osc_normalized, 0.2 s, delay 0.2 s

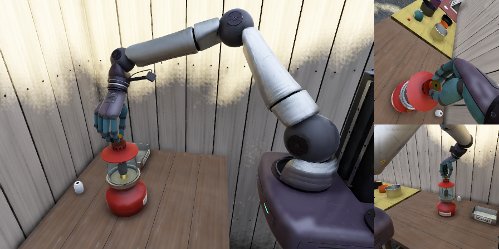R 574 -104 1101, 0 0 -100, 13 99 0, 22, tips 15 30 124, 21 66 125, 4 66 125, -13 61 122, -27 64 110. Base. Camera 312 483 1457, 8 -88 -46, -100 -9 1

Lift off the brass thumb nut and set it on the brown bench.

[0.032, 0.035, 0.122, 0.002, -0.012, -0.099, 0.87, 0.000, 0.000, 0.000, 0.000, 0.000, 0.000, 0.000, 0.000, 0.000, 0.000, 0.000, 0.000, 0.000, 0.000, 0.000, 0.000, 0.000, 0.000]
